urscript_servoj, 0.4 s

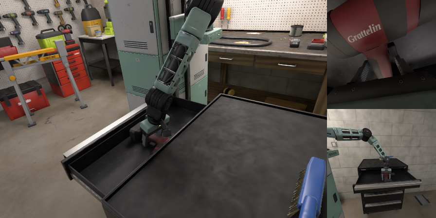R joints 55 80 -31 80 25 36 -77, 298 -651 873, -33 4 -94, -15 -99 0, 70. Torso joints 888. Camera 789 -1112 1396, -58 65 -50, 78 62 -9
servoj([0.9603, 1.3939, -0.5369, 1.3902, 0.4301, 0.6337, -1.3481])
rq_move(92)
set_torso([0.888])

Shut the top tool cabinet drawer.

servoj([0.9583, 1.3349, -0.5352, 1.4393, 0.4193, 0.6307, -1.3699])
